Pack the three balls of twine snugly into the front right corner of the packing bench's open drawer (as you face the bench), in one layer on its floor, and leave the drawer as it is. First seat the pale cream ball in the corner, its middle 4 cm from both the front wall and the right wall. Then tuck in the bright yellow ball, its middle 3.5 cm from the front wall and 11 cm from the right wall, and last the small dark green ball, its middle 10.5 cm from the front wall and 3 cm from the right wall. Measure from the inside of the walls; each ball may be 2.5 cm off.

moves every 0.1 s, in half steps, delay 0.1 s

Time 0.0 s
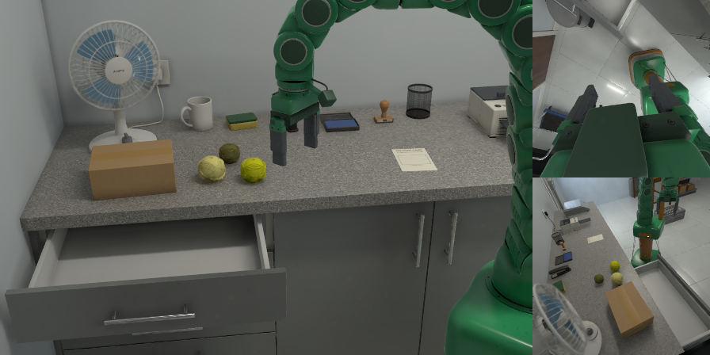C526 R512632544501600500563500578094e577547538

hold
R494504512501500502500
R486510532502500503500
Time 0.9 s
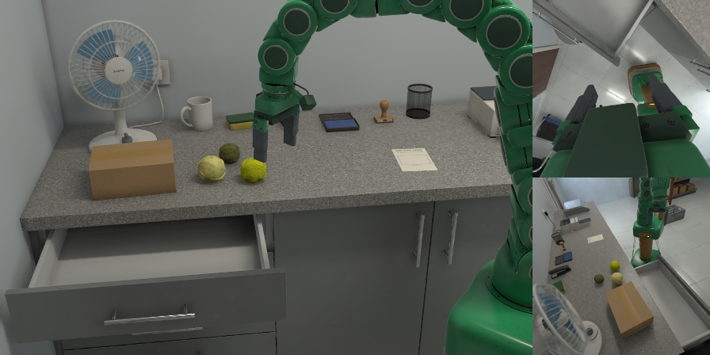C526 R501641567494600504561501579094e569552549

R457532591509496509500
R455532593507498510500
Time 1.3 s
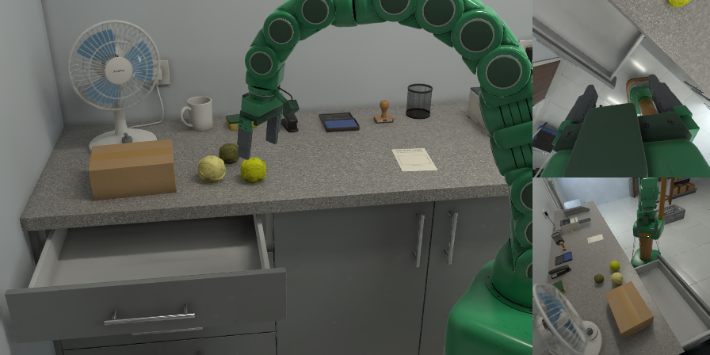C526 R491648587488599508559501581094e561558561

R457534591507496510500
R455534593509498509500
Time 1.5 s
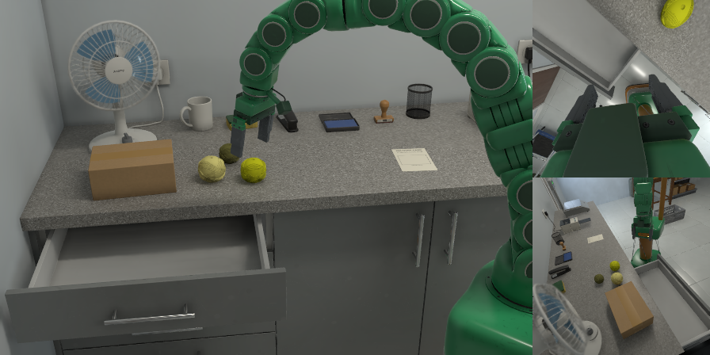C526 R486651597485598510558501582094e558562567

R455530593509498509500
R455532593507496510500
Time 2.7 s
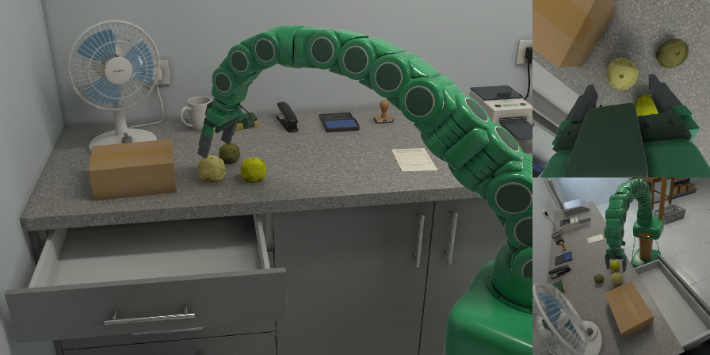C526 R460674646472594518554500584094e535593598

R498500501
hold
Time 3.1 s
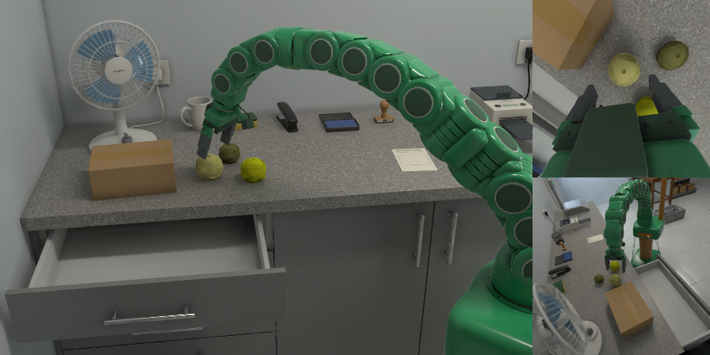C526 R460674646471594518554500584094e534594598

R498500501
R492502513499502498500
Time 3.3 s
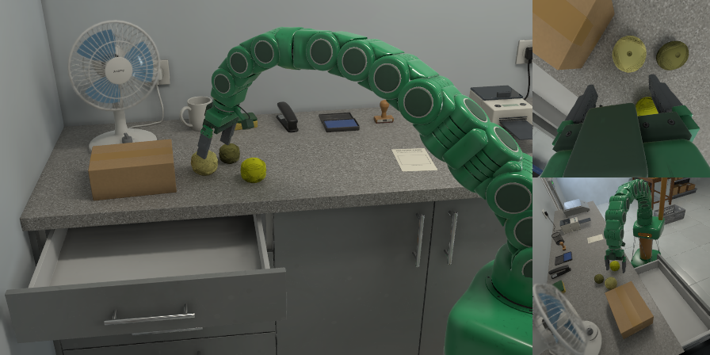C526 R460674646471594518554500584094e534594598

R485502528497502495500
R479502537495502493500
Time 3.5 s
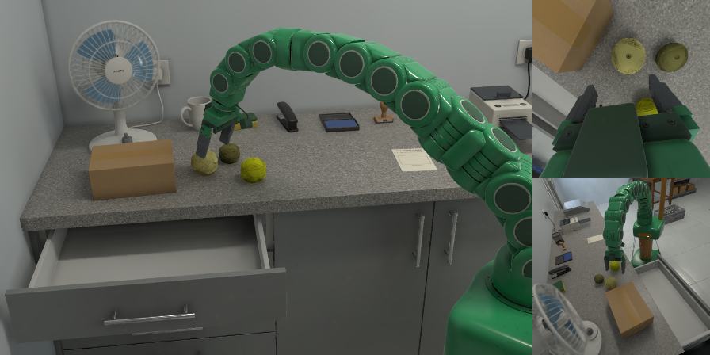C526 R458675648472594518555500584094e533595599

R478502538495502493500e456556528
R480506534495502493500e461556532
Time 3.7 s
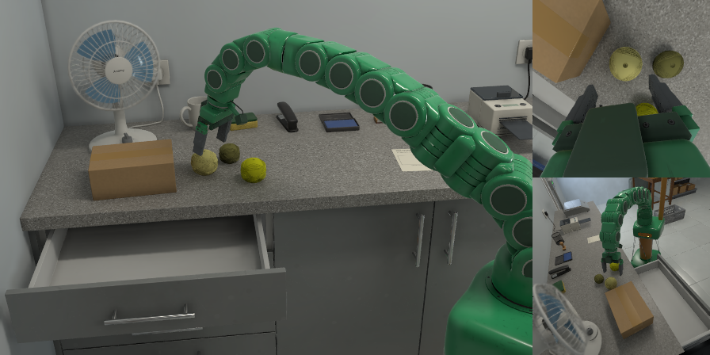C526 R456675652475596516555500583094e528601601

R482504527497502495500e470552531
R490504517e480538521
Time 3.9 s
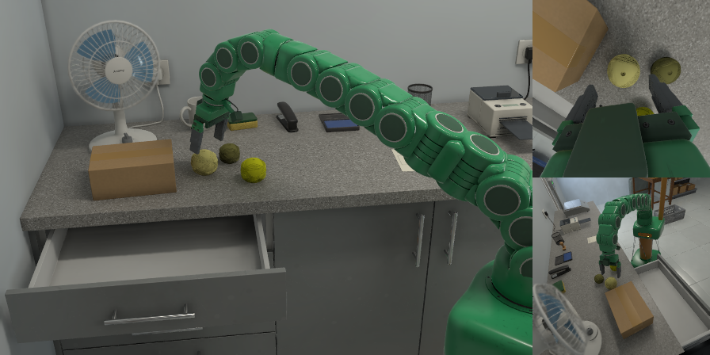C526 R454675656477596515556500583094e524607605

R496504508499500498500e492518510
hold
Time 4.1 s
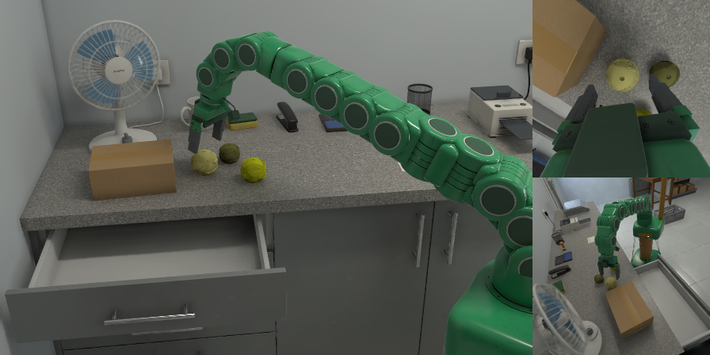C526 R453676657478597514556500583094e522612607

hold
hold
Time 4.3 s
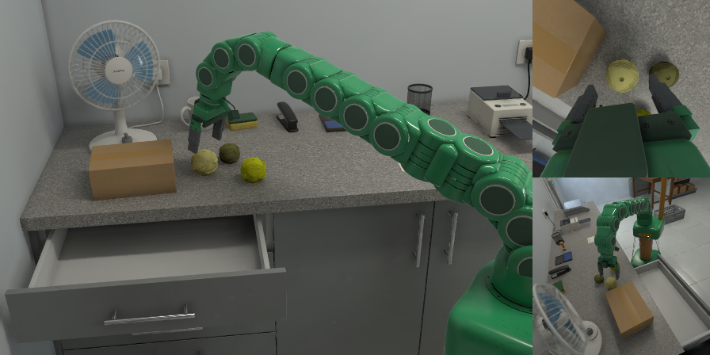C526 R453676657478597514556500583094e522612608

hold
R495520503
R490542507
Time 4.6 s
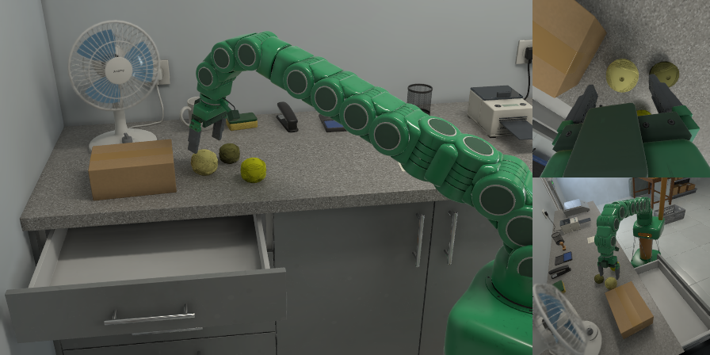C526 R453676657478597514556500583094e522612607

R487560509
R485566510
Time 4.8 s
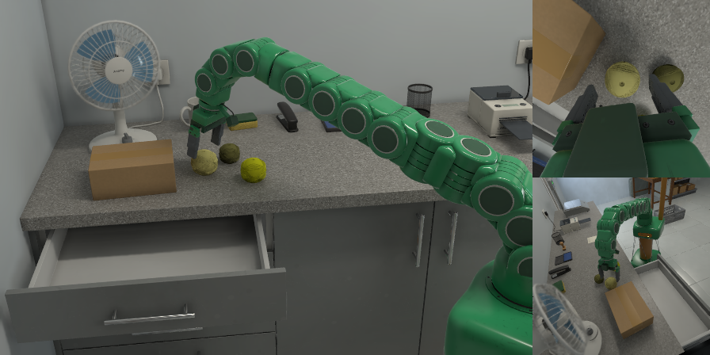C526 R451681658479597514556500583094e521616608

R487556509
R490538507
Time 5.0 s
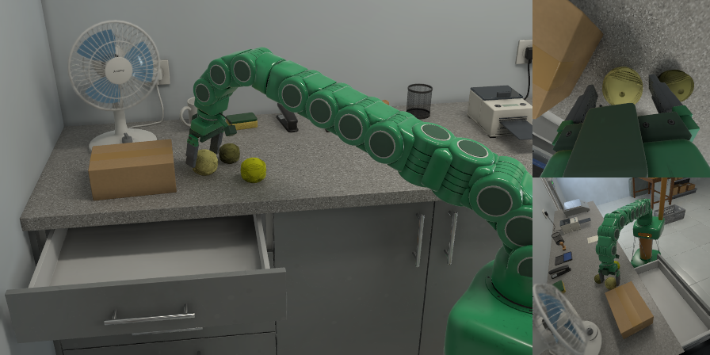C526 R450689660479597514556500583094e519621609

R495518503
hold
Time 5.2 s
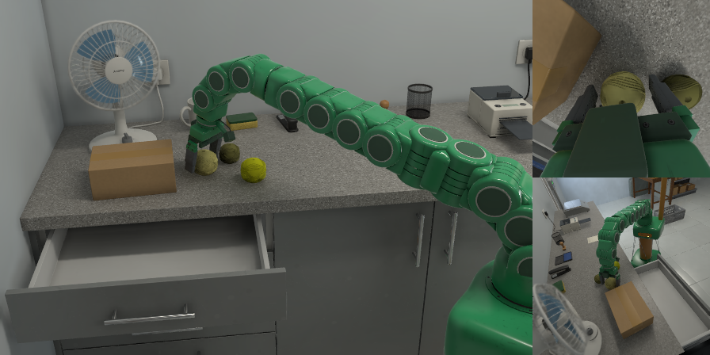C526 R449692660479597514556500583094e518625610

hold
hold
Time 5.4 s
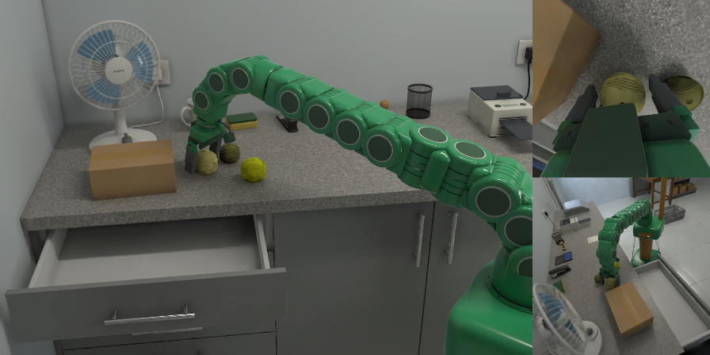C526 R449692660478597514556500583094e518625610

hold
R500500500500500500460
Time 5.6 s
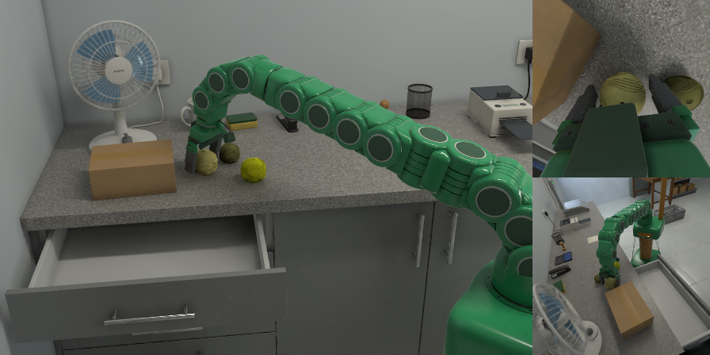C526 R449692660478597514556500583094e518625610

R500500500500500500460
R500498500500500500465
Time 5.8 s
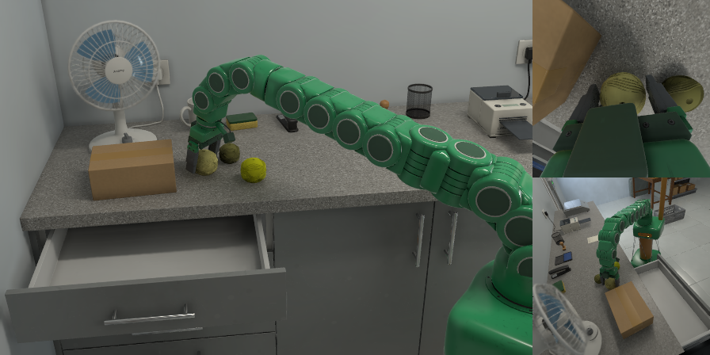C526 R449693660478597514556500583077e518625610

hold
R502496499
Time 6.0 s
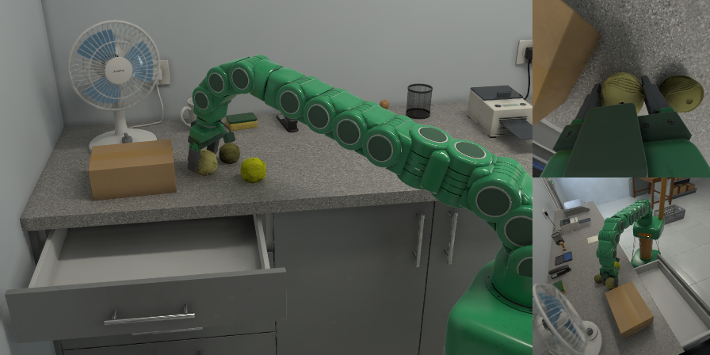C526 R449692660478597514556500583067e518625610

R502484496
R504468492
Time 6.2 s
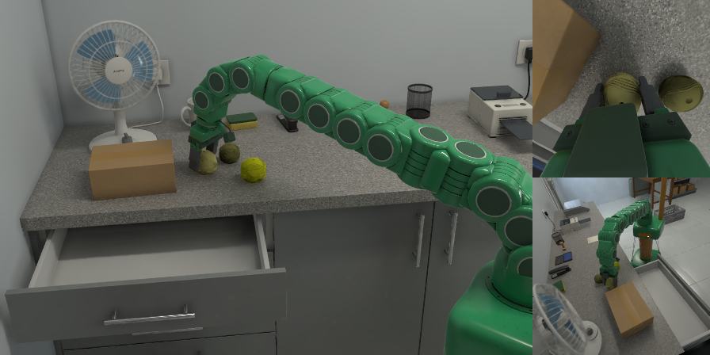C526 R449692660479597514556500583059e518625610

R506456484
R507452475
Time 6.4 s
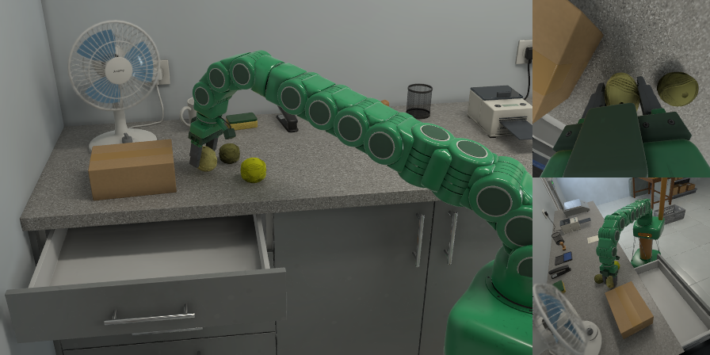C526 R449688659478597514556500583054e518622610

R507462478
R506472484
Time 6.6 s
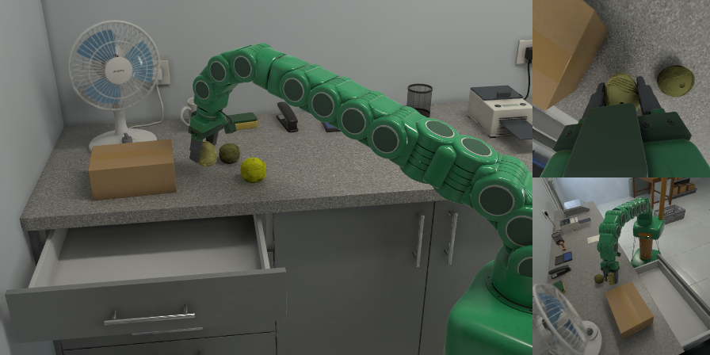C526 R450683656478597514556500583054e520617607

R504486492
R502496496
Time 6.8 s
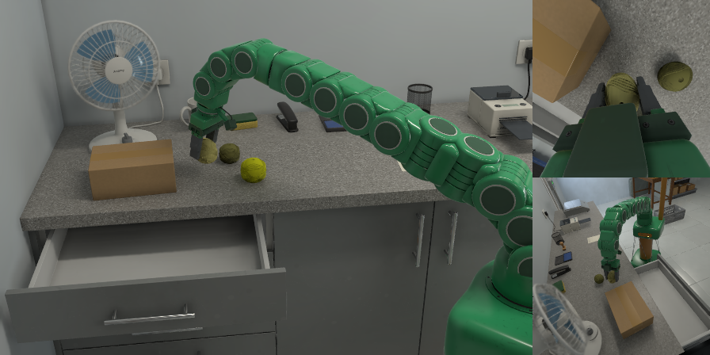C526 R451680655478597514556500583054e521613606

hold
hold
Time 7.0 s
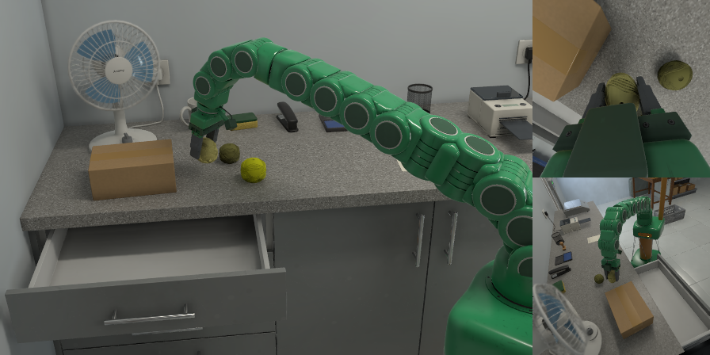C526 R451680654478597514556500583054e521613606

R507500475499502498500
R517502447497502495500
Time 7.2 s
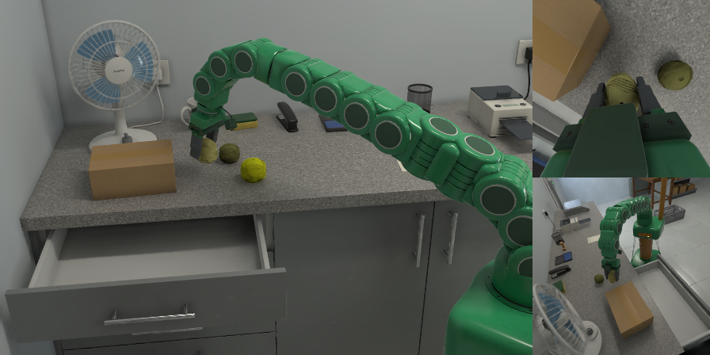C526 R451681654479597514556500583054e521613606

R523502421495502493500
R527502406494504492500
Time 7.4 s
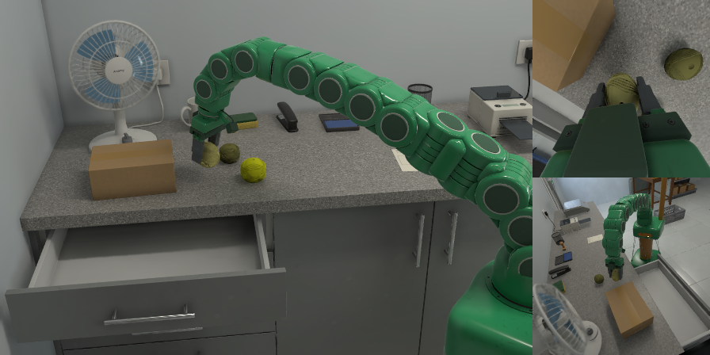C526 R453681647481597513557500582054e522608602

R530504396492504489500
R530502396490502490500
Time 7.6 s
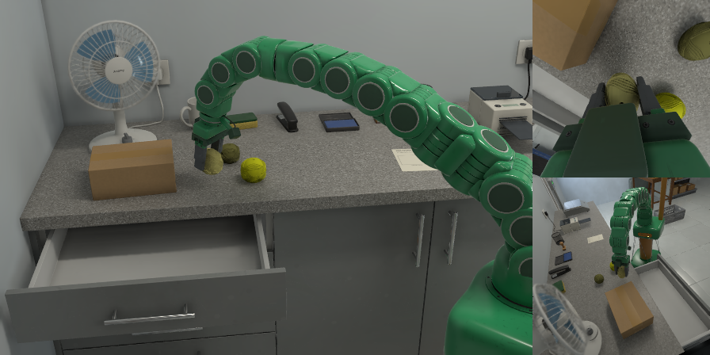C526 R457682636484598512558500581054e524602596

R529504399491502491500
R530504396493504490500
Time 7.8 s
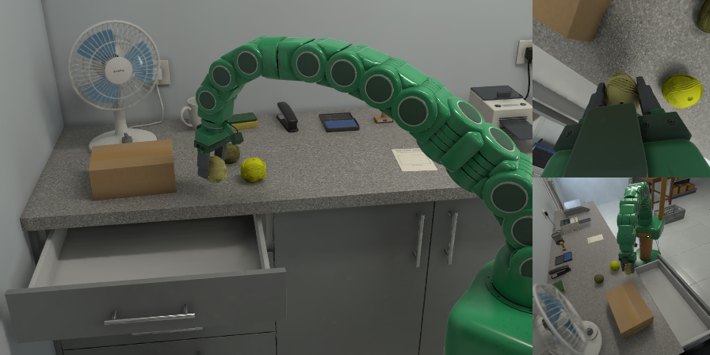C526 R460683625487599509559500581054e526597590

R530508396492504489500
R528512397490504490500
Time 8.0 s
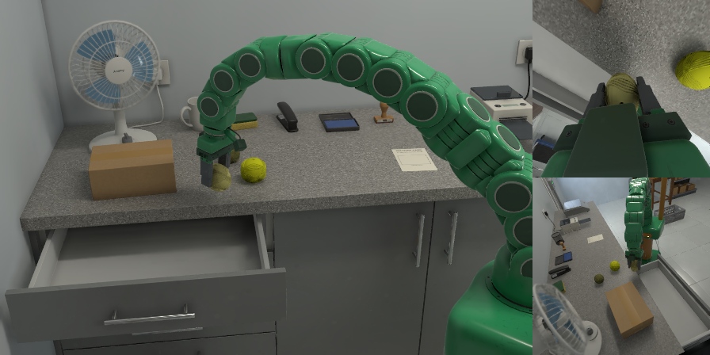C526 R463683614491599507560500580054e527593584

R528516397491502491500
R528524400494502492500
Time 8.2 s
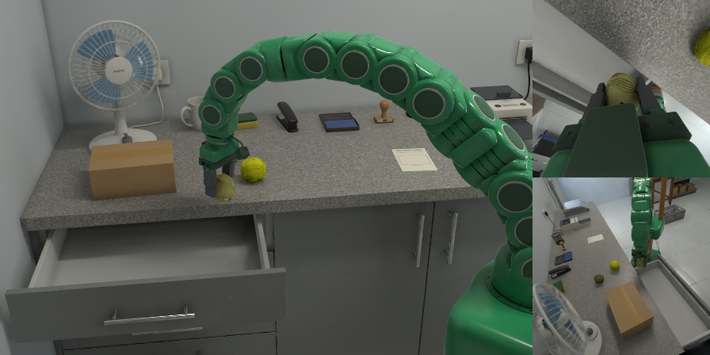C526 R467685602494600504561500579054e528590578

R526540408494502492500
R523554414493502493500
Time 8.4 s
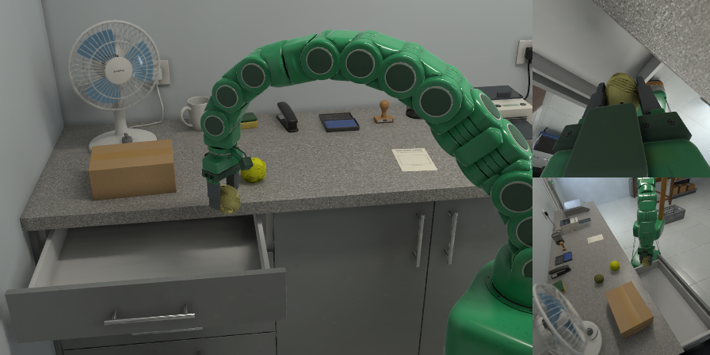C526 R470688592497600503562500579054e529588572

R521570429
R517584444
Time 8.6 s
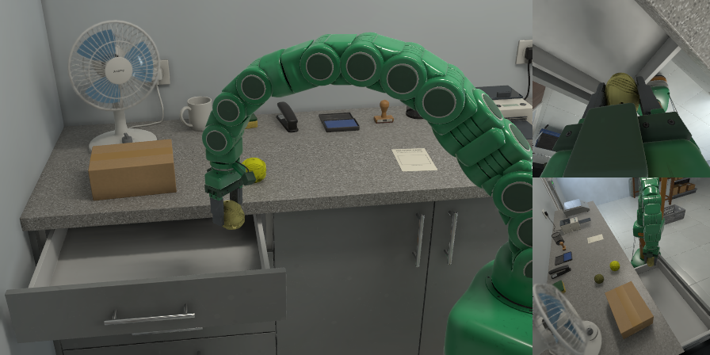C526 R473695583500600501562500578054e528590567

R512590455
R514594464
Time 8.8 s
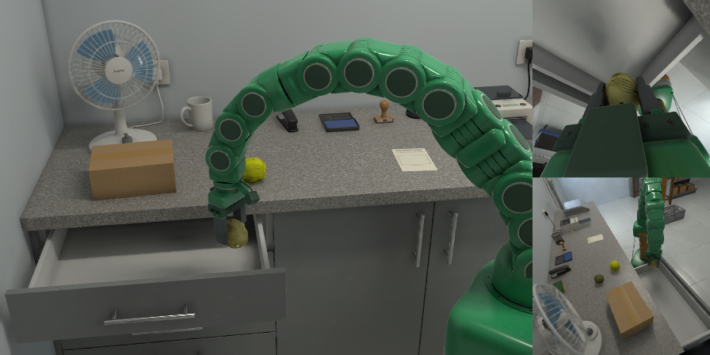C526 R475705578500600500562500578054e526594563

R510588476
R505582487
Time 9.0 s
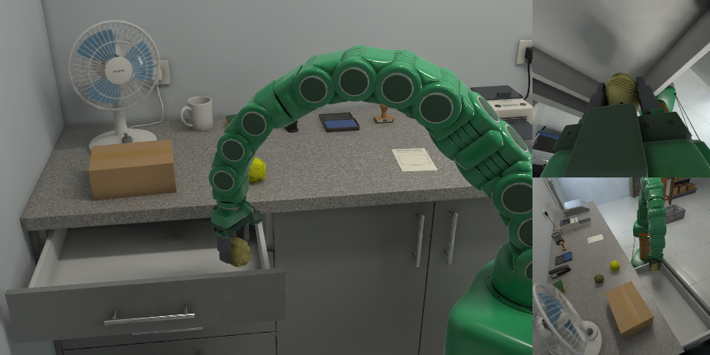C526 R476715574500600500562500578054e524599561

R504564492
R500540497500500500500
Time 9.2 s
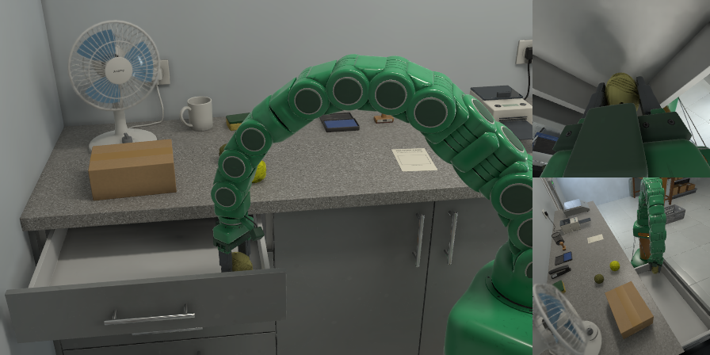C526 R477724573500600500562500578054e521605561

R500518500
hold
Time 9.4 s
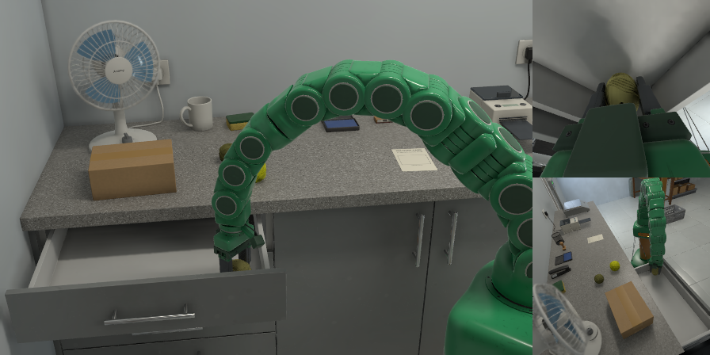C526 R477727573500600500562500578054e519608561

hold
hold
hold
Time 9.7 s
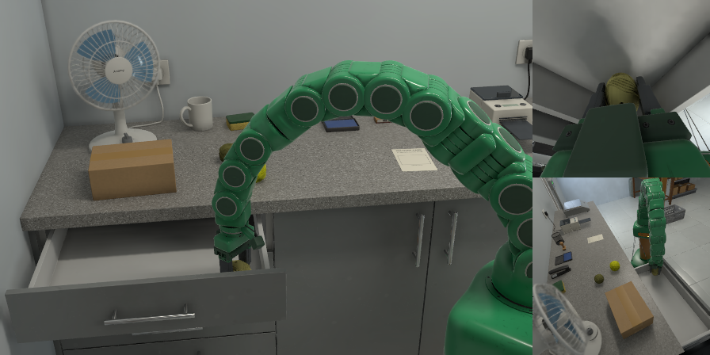C526 R477728573500600500562500578054e519609561

hold
R511504492
R520508483
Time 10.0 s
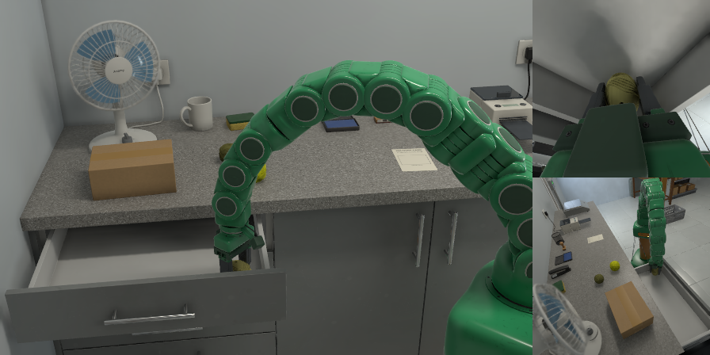C526 R477728573500600500562500578054e519609561

R519510485
R513510491
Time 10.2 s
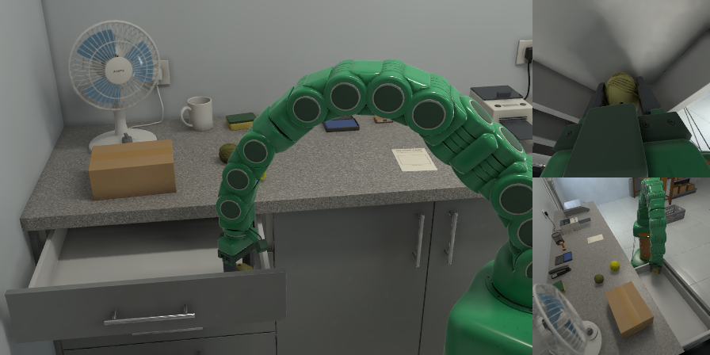C526 R479729571500600500562500578054e520609560

R508508494
hold
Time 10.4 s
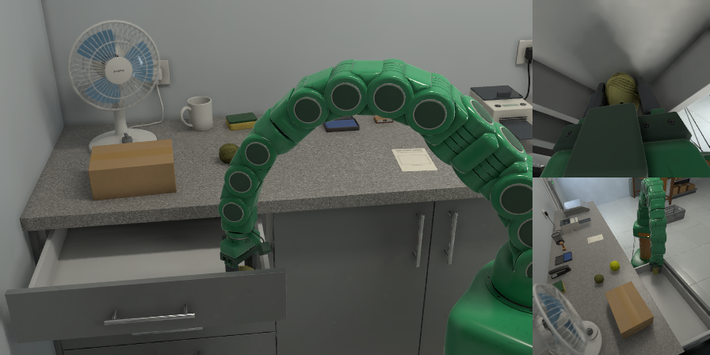C526 R480730570499600500562500578054e520609559

hold
hold
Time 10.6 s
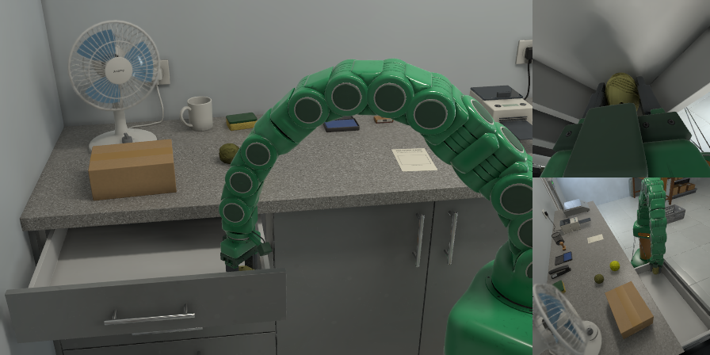C526 R480730570499600501562500578054e521609559

R500500500500500500500
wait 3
R502500499500500500525
hold
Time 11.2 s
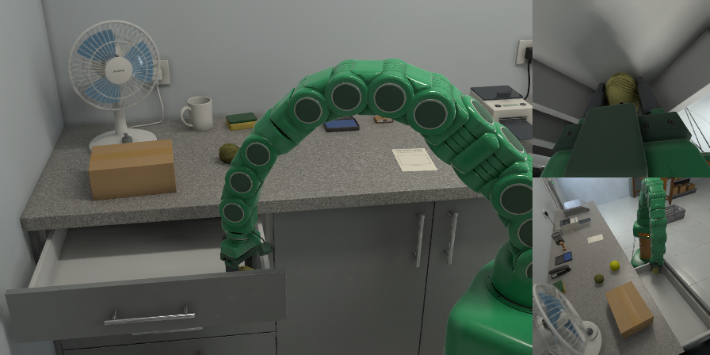C526 R480730570499600501562500578054e521609559

hold
hold
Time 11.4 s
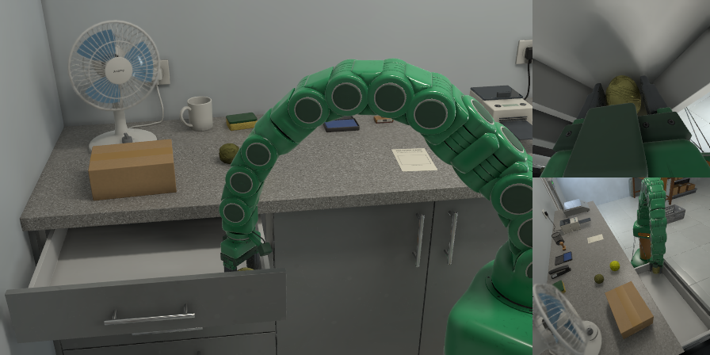C526 R480730570499600501562500578073e521609559

hold
hold
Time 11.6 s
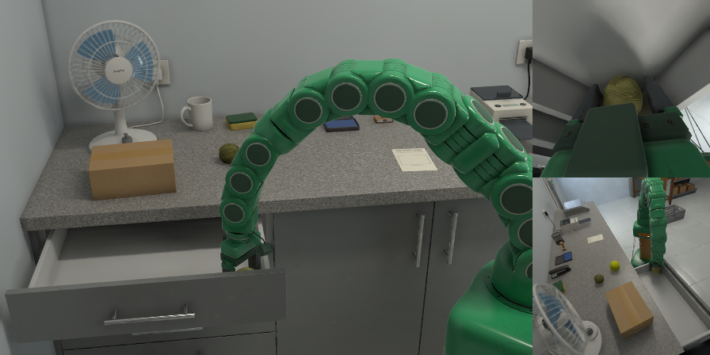C526 R480730570499600501562500578079e521609559

R498476504499500498500
R496450508
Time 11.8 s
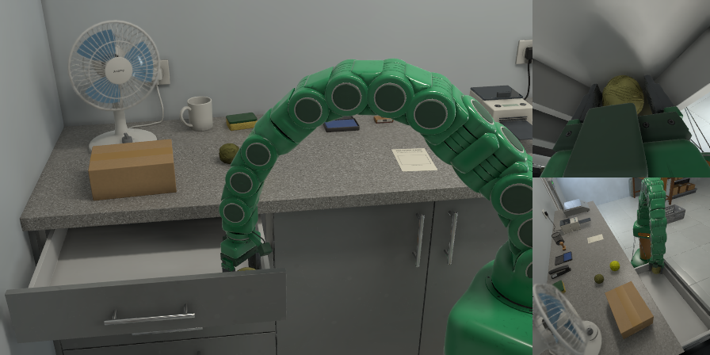C526 R480730570499600501562500578079e521609559

R494422519
R496406529
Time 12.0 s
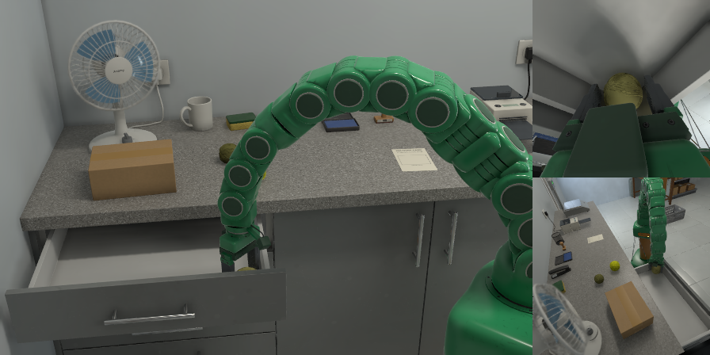C526 R480724570500600500562500578079e522605559

R499398537
R498396543
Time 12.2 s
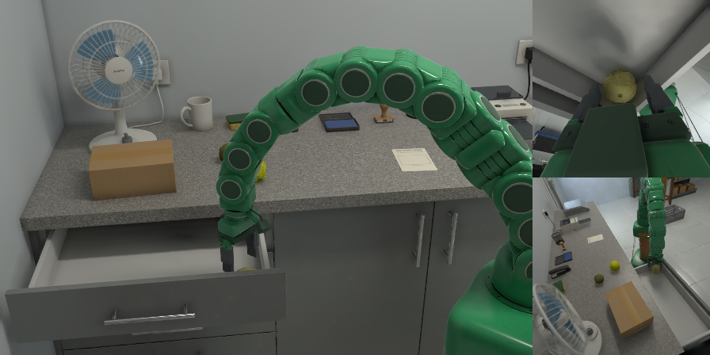C526 R480714573500600500562500578079e525599561

R500398549
R503406557501500502500
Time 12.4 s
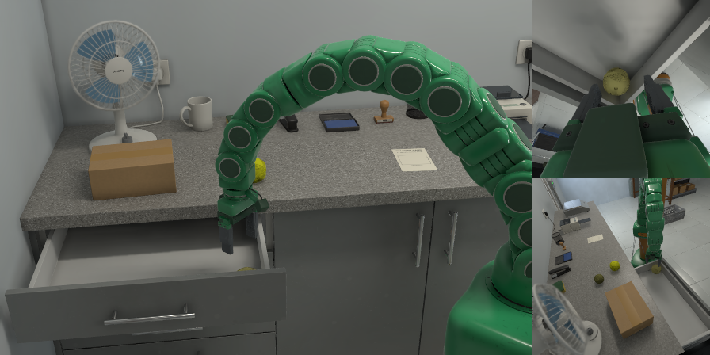C526 R479703578499600500562500578079e529592563

R505414570502500503500
R507422580505500504504
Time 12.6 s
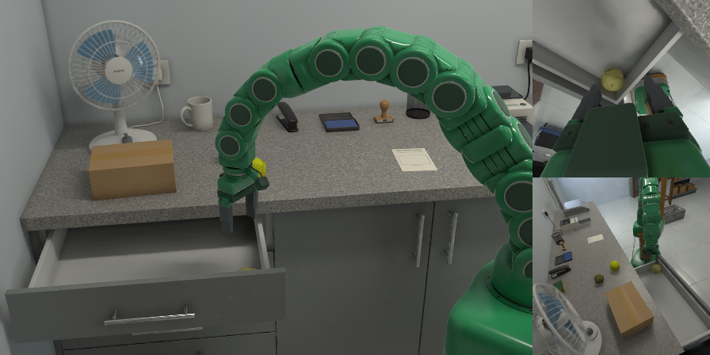C526 R480692584499600500562501578079e533586566

R508438592506500505500
R512452601507498507506
